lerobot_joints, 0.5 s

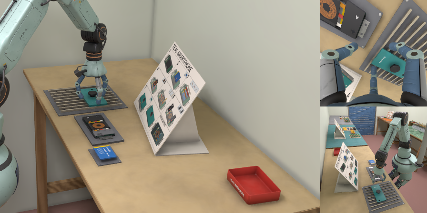R joints -34 28 101 -12 46 -48, 400 265 67, 1 -6 -100, -1 100 -6, 81, tips 0 -49 147, 42 24 147, -42 24 146. Torso joints 240. Base. Camera -189 -1517 907, 40 82 -42, 91 -41 7
{"j1.pos": -34.0, "j2.pos": 28.1, "j3.pos": 100.8, "j4.pos": -11.8, "j5.pos": 45.6, "j6.pos": -48.3, "grip.pos": 57, "thumb_x.pos": 0.0, "thumb_y.pos": -48.8, "thumb_z.pos": 146.5, "index_x.pos": 42.0, "index_y.pos": 24.1, "index_z.pos": 146.6, "middle_x.pos": -41.8, "middle_y.pos": 24.4, "middle_z.pos": 146.4, "t1.pos": 239.8, "forward.pos": 0.0, "left.pos": 0.0, "turn_left.pos": 0.0}

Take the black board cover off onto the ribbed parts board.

{"j1.pos": -28.4, "j2.pos": 23.0, "j3.pos": 113.4, "j4.pos": -20.1, "j5.pos": 41.7, "j6.pos": -46.1, "grip.pos": 58, "thumb_x.pos": 0.0, "thumb_y.pos": -49.3, "thumb_z.pos": 146.0, "index_x.pos": 42.6, "index_y.pos": 24.4, "index_z.pos": 146.6, "middle_x.pos": -42.3, "middle_y.pos": 24.8, "middle_z.pos": 146.3, "t1.pos": 239.8, "forward.pos": 0.0, "left.pos": 0.0, "turn_left.pos": 0.0}
